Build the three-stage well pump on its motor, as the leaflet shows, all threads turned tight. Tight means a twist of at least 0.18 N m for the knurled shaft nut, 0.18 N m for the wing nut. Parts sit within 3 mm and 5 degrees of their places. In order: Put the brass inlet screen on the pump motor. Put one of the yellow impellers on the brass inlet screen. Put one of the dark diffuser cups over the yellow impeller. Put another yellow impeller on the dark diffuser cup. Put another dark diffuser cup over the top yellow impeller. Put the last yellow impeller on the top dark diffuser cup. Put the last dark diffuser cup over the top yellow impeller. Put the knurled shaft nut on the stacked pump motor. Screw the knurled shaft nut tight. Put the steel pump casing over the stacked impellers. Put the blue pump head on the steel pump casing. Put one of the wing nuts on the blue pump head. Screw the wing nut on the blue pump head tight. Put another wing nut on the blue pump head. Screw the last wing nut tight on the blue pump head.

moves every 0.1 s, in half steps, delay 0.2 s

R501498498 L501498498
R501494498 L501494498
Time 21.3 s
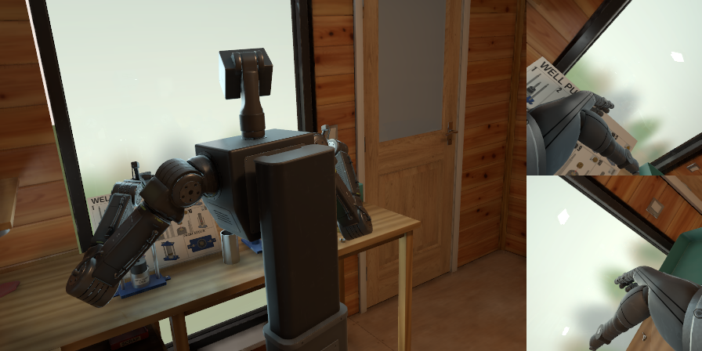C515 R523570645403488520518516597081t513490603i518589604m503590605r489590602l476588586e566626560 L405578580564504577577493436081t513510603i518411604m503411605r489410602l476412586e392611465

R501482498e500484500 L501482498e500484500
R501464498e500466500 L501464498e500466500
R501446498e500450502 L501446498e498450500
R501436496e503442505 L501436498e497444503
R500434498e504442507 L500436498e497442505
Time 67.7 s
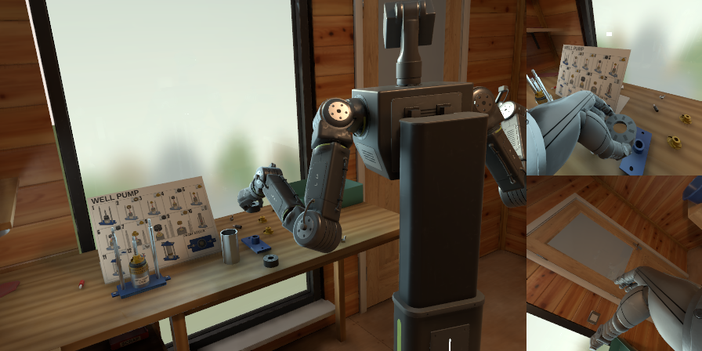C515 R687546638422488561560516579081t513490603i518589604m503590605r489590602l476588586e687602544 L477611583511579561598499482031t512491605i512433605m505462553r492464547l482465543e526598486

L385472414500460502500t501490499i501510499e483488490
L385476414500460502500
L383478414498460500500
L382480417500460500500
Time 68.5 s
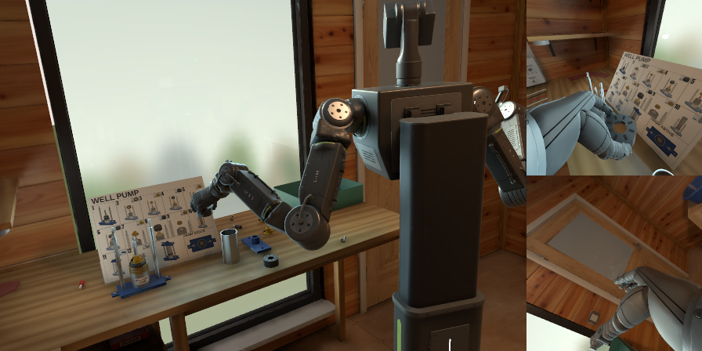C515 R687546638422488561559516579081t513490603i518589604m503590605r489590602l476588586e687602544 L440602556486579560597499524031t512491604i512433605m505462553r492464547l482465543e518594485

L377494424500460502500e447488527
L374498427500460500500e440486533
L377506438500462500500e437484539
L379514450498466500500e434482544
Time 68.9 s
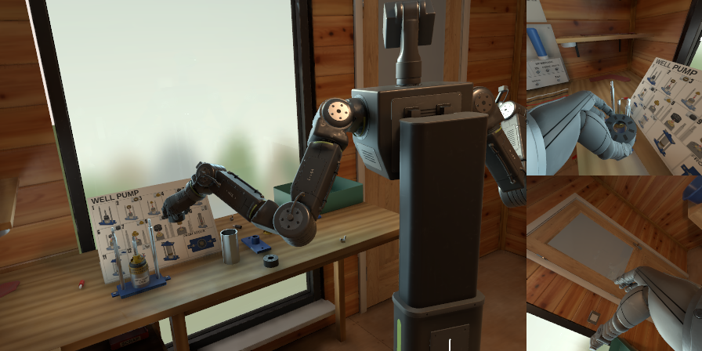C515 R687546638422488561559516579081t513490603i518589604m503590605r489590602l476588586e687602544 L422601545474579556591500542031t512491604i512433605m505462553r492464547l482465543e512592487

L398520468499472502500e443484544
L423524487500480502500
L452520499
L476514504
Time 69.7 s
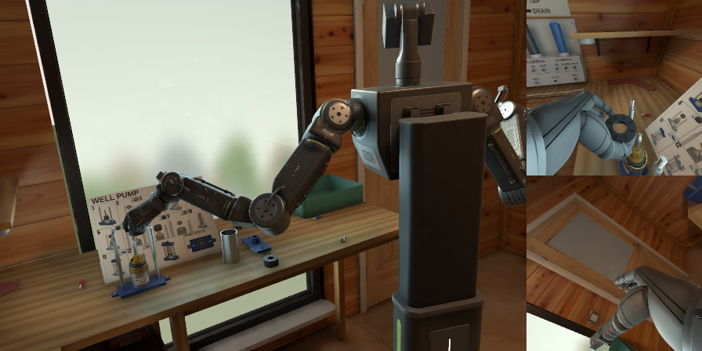C515 R687546638422488561560516579081t513490603i518589604m503590605r489590602l476588586e687602544 L396605536462579549579500562031t512491604i512433605m505462553r492464547l482465543e498589497

L492504510
L483508523
L473512535
L470516540
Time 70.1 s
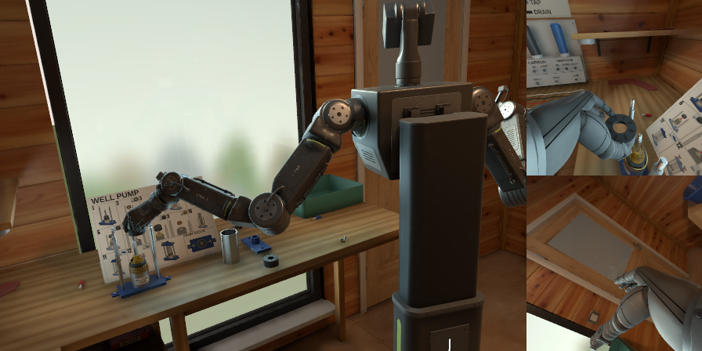C515 R687546638422488561560516579081t513490603i518589604m503590605r489590602l476588586e687602544 L395606537462579548578500562031t512491604i512433605m505462553r492464547l482465543e497589498

L474526537
L480538529
L488552517
L496564507e502508516
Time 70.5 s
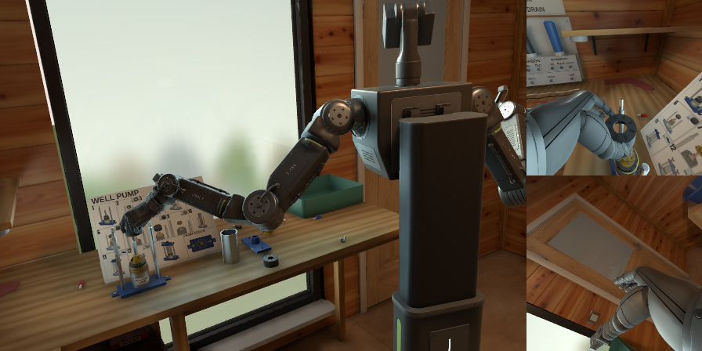C515 R687546638422488561560516579081t513490603i518589604m503590605r489590602l476588586e687602544 L391609543462579548578500562031t512491604i512433605m505462553r492464547l482465543e493588504

L500574502e507512513
L502576500
L502572500
L502564500
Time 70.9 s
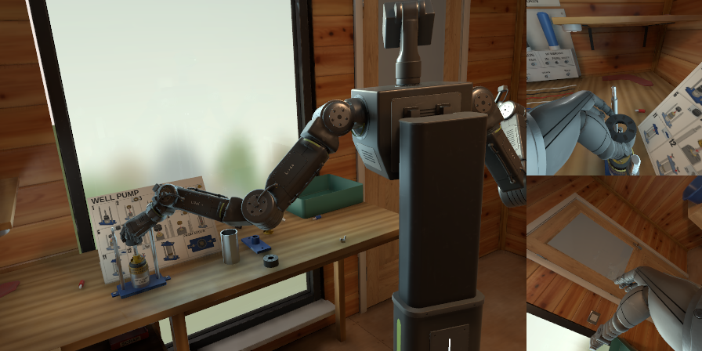C515 R687546638422488561560516579081t513490603i518589604m503590605r489590602l476588586e687602544 L389620545462579548578500562031t512491604i512433605m505462553r492464547l482465543e494590507

L502552500
L501538498
L501528498
L501520498t500489500
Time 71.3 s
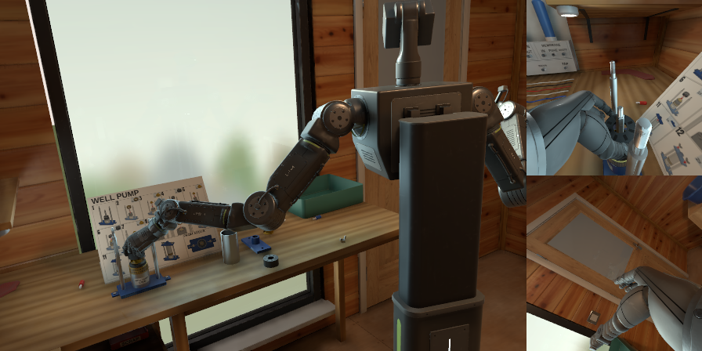C515 R687546638422488561560516579081t513490603i518589604m503590605r489590602l476588586e687602544 L389630545462579548578500562031t512491604i512433605m505462553r492464547l482465543e495591510

L502512500
L502506500
Lt500488499i502512499
Lt500487498i502513498
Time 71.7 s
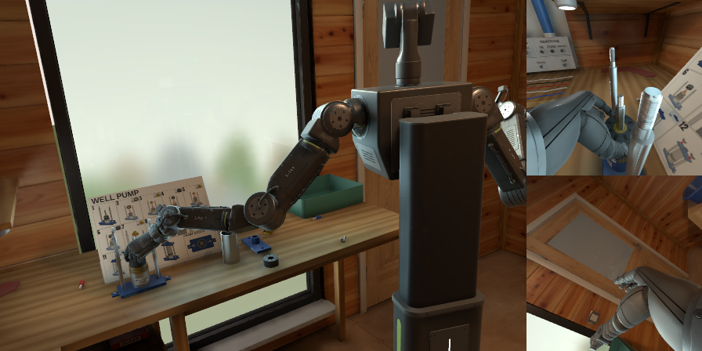C515 R687546638422488561560516579081t513490603i518589604m503590605r489590602l476588586e687602544 L389633545462579548578500562031t512491605i512433605m505462553r492464547l482465543e495592511

hold
hold
Lt500494500i500507500
Lt500500501i500500501
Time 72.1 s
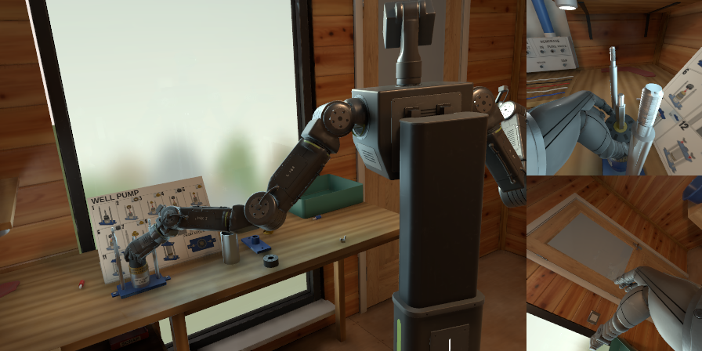C515 R687546638422488561560516579081t513490603i518589604m503590605r489590602l476588586e687602544 L390634545461579548578500562031t513491605i514433605m505462553r492464547l482465543e495592511

Lt500501500i500499500
Lt500501500i500498500
Lt500502500i500498500
Lt500503500i500497500
Lt500504500i500496500m500501503r500501503l500502502
Lt499502500i499496500m500501506l500501502
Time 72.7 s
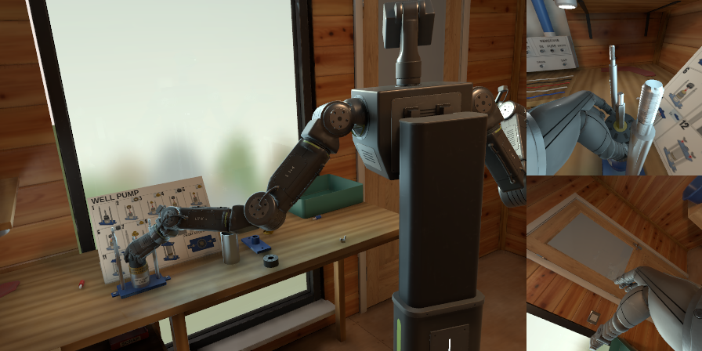C515 R687546638422488561560516579081t513490603i518589604m503590605r489590602l476588586e687602544 L389634545462579548578500562036t513494605i514429606m505462553r492464547l482465543e495592511

L506492492m500502506r500502506l501502505
L516482480m500500505r500500504l501501502
L529470465m500500504r500500502l500500501
L540458452r500500502l500500501
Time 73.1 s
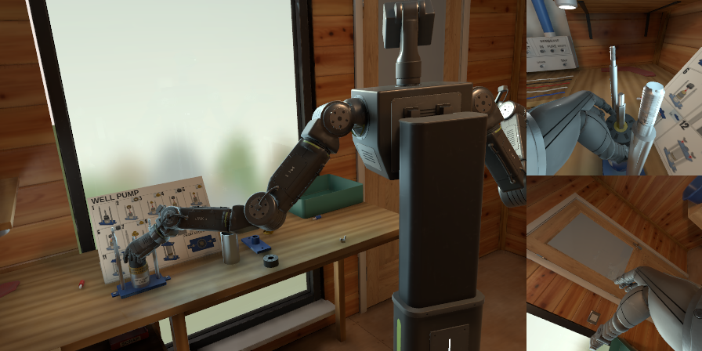C515 R687546638422488561560516579081t513490603i518589604m503590605r489590602l476588586e687602544 L390633544462579548578500562039t512496605i513425606m505464559r492466552l482467547e496592510

L553448455500502500500t500496500i500503500m500500502r500501503l500500503e541504429
L565436472502508500500t501490500i500509500
L578436507502516500500t501498500i500501500
L588448543502522500500t501494500i501506500m500500498r500500499l501500500
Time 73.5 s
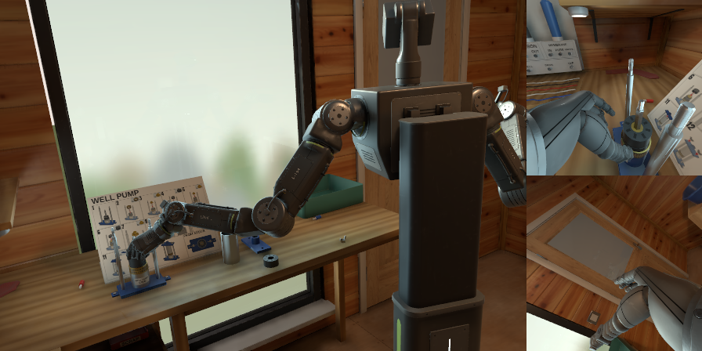C515 R687546638422488561560516579081t513490603i518589604m503590605r489590602l476588586e687602544 L398626537462579549579500561034t512493605i513428606m505464562r492466555l482467549e502593499

L593464575500528500500t500500499i500501500m500499500r500500501l500500501e540510470
L594478595500532500500t500498500m500500501e533512484
L592488606502532500500t500501500i500501500m500500501r500500501e525512494
L589496611502532500500t500494500i500507499r500500499l500500499e519514504
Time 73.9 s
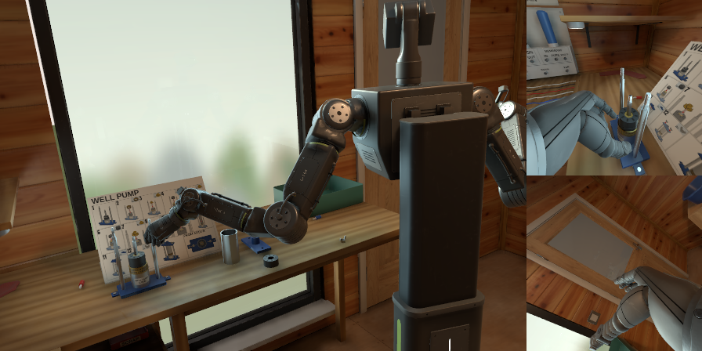C515 R687546638422488561560516579081t513490603i518589604m503590605r489590602l476588586e687602544 L412618547469579553586500550029t513489604i513432606m505463562r492466556l482467550e509595493

L586500613502532500500t500498500i500502500r500500499l501500500e513514511
L585504616502534500500t500495499i500504499e508514519
L585508616502534500500t499500500i500498500e505514523
L583510616502532500500i500499500e502514528
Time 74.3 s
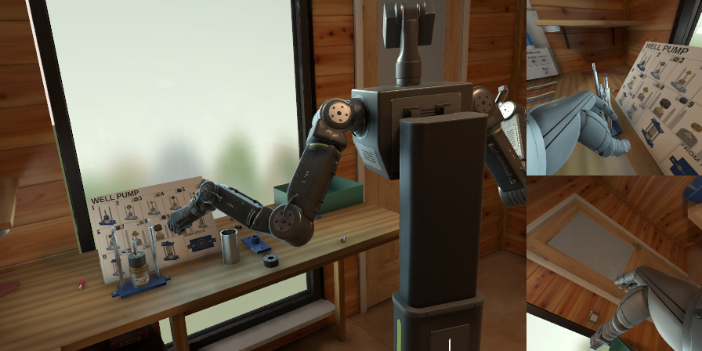C515 R687546638422488561560516579081t513490603i518589604m503590605r489590602l476588586e687602544 L427618565478579558594500535024t513486605i513436606m505464562r492466555l482467550e511597495

L581512617502532500500t500501500e498516535
L579514619502532500500e495516540
L579514619502532500500e494516545
L577516618502532500500e493514551
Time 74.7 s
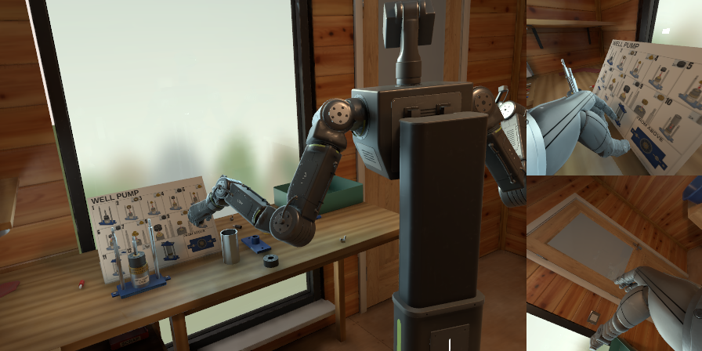C515 R687546638422488561560516579081t513490603i518589604m503590605r489590602l476588586e687602544 L440620584489578561598500518024t513486604i513435605m505464562r492466555l483467550e512600500

L577518618502530500500e494514555
L577520618502530500500
L575522618502530500500
L574524616502530500500
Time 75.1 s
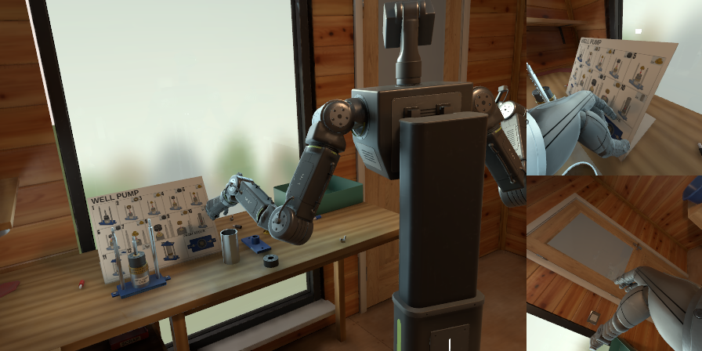C515 R687546638422488561560516579081t513490603i518589604m503590605r489590602l476588586e687602544 L451623601498578563600500503024t513486604i513435605m505464562r492466555l483467550e511602506

L572526617502530500500
L572528617502528500500
L572532617502528500500
L570536617502526500500e505504583
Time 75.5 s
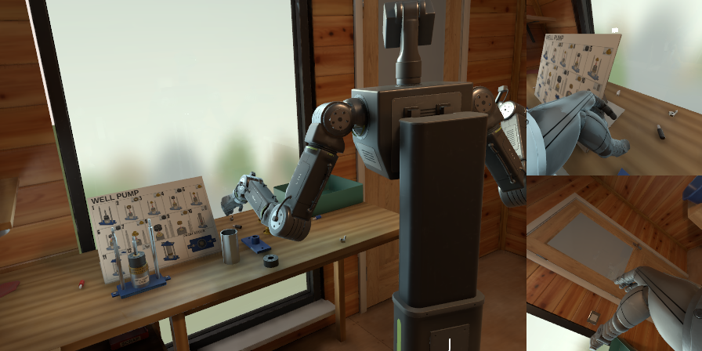C515 R687546639422488561560516579081t513490603i518589604m503590605r489590602l476588586e687602544 L464627620508577563599500487024t513486604i513435605m505464562r492466555l483467550e511604518

L570542615502526500500
L568546614502524500500
L562554607502522500500
L555558596502518500500
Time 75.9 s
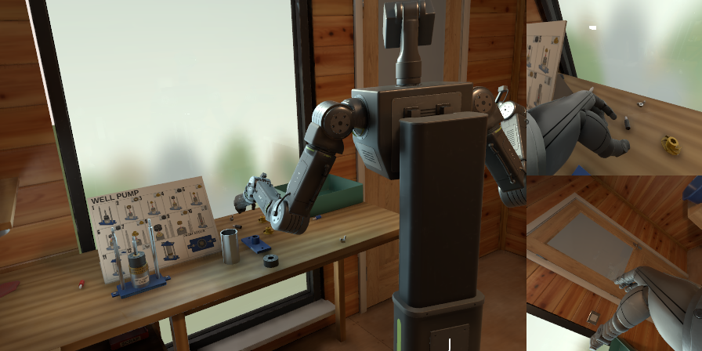C515 R687546639422488561560516579081t513490603i518589604m503590605r489590602l476588586e687602544 L477634641519577561596500471024t513486604i513435605m505464562r492466555l483467550e512605535

L544556576502514500500
L531550554
L518536533
L508520517500502500500
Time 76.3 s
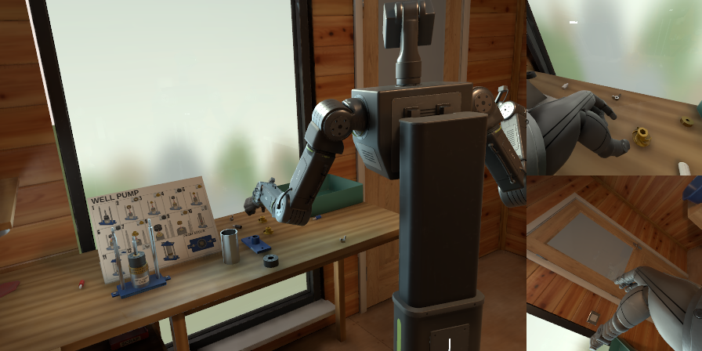C515 R687546639422488561560516579081t513490603i518589604m503590605r489590602l476588586e687602544 L485644655524577560593500462024t513486604i513435605m505464562r492466555l483467550e516604547

L503508505
hold
hold
hold
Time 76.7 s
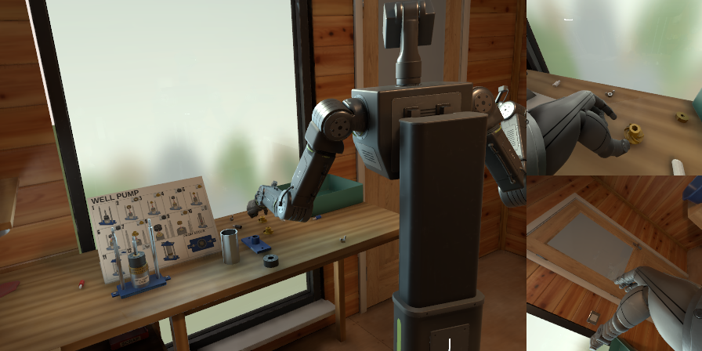C515 R687546639422488561560516579081t513490603i518589604m503590605r489590602l476588586e687602544 L486646657525577559592500462024t513486604i513435605m505464562r492466555l483467550e517604550

L496504509
L492510520
L497520531
L502528536500498500500
L508530535
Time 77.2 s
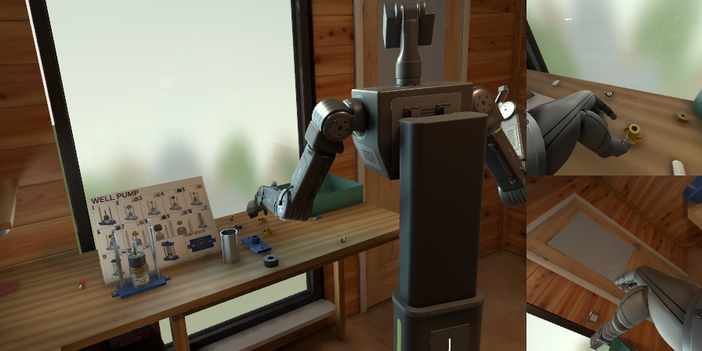C515 R687546638422488561560516579081t513490603i518589604m503590605r489590602l476588586e687602544 L485647659525577559592500462024t513486604i513435605m505464562r492466555l483467550e517602554

L511526530
L509522522
L510520516
hold
